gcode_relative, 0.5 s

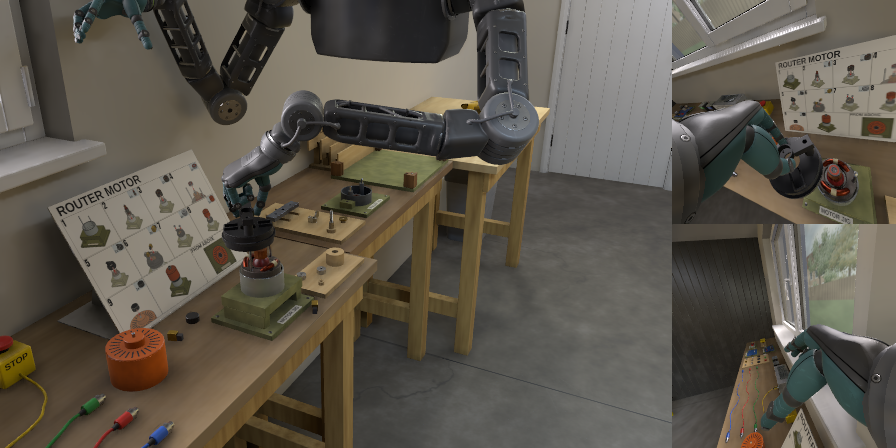R 468 -343 1402, 55 51 -66, 82 -50 29, 96, tips 15 -12 123, 21 106 124, 4 106 125, -13 107 122. L 469 -68 1102, -16 -12 -98, -61 79 0, 11, tips 15 -29 124, 15 -65 125, 6 -45 63, -10 -42 56. Base. Camera 1352 593 1548, -81 -43 -40, -47 88 -1

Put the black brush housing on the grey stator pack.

T2 G91 G1 X-34.4 Y-10.5 Z-5.9 A-0.1 B0.1 C-20.3 S0.0
T2 M100 (thumb) -1.4 0.5 0.9
T2 M100 (ring) 0.0 -1.0 0.1
